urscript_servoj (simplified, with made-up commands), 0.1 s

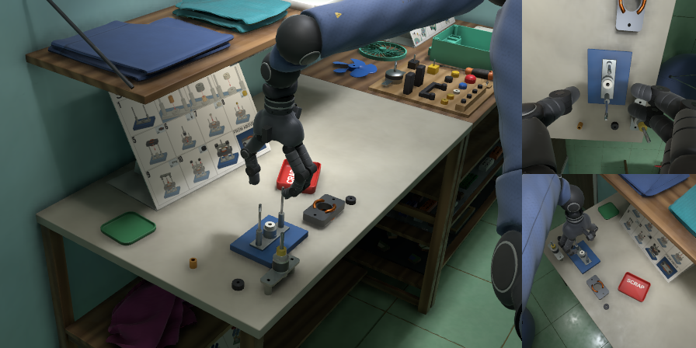R joints 8 133 -8 120 -69 37 -23, 484 -613 151, 0 -1 -100, -80 61 0, 72, tips 0 -55 177, 15 39 169, -15 39 169. Torso joints 371. Base. Camera 592 630 904, -5 -86 -50, -100 4 3
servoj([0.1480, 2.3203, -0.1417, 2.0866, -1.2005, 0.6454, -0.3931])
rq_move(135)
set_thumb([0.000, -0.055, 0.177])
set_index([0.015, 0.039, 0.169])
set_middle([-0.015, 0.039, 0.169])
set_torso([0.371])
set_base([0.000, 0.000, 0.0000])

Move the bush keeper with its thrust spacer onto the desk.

servoj([0.1376, 2.3181, -0.1231, 2.0827, -1.1940, 0.6498, -0.3798])
rq_move(166)
set_thumb([0.000, -0.044, 0.171])
set_index([0.015, 0.029, 0.160])
set_middle([-0.015, 0.029, 0.160])
set_base([0.000, 0.000, 0.0005])
